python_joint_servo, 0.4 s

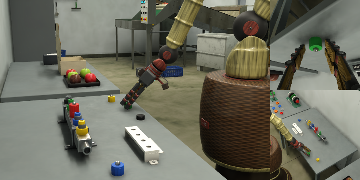R joints 30 -31 96 90 0 -15 1, 452 -245 851, 54 -31 -78, 51 86 1, 52. Torso joints 252. Camera 788 1126 1242, -25 -94 -23, -97 26 0
arm.servo_j([0.527, -0.534, 1.680, 1.579, -0.003, -0.261, 0.016])
arm.gripper.move(0.052)
torso.move(0.252)

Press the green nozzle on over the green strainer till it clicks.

arm.servo_j([0.526, -0.529, 1.679, 1.576, 0.002, -0.260, 0.012])
arm.gripper.move(0.022)
